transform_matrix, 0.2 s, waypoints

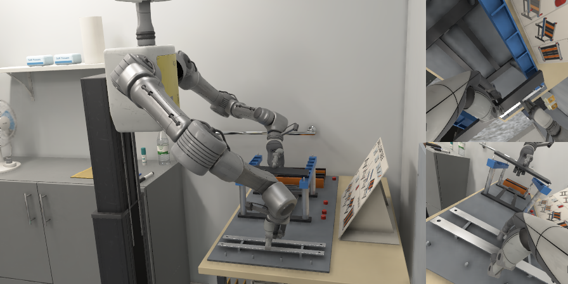R 463 -163 37, -20 2 -98, 10 99 0, 18, tips 16 26 122, 17 75 124, 7 47 81, -11 44 71. L 468 132 200, -12 -98 -16, -6 -16 99, 3, tips 17 -40 134, 25 -60 136, 7 -59 135, -11 -57 132. Base. Camera 578 -1435 687, -21 95 -23, 98 20 -6
right matrix: -0.973 0.105 -0.205 0.463 0.102 0.995 0.024 -0.163 0.206 0.003 -0.979 0.037; gripper: 0.018; thumb: 0.016 0.026 0.122; index: 0.017 0.075 0.124; middle: 0.007 0.047 0.081; ring: -0.011 0.044 0.071
left matrix: 0.991 -0.062 -0.120 0.468 -0.129 -0.156 -0.979 0.132 0.042 0.986 -0.163 0.200; gripper: 0.003; thumb: 0.017 -0.040 0.134; index: 0.025 -0.060 0.136; middle: 0.007 -0.059 0.135; ring: -0.011 -0.057 0.132
base: 0.000 0.000 0.000

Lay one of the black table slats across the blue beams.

right matrix: -0.973 0.105 -0.205 0.463 0.102 0.995 0.024 -0.162 0.206 0.002 -0.978 0.037; gripper: 0.019; thumb: 0.015 0.026 0.122; index: 0.017 0.076 0.124; ring: -0.011 0.043 0.071
left matrix: 0.991 -0.062 -0.118 0.467 -0.126 -0.150 -0.981 0.131 0.043 0.987 -0.156 0.196; gripper: 0.000; thumb: 0.016 -0.059 0.127; index: 0.023 -0.049 0.131; middle: 0.006 -0.053 0.132; ring: -0.011 -0.054 0.130
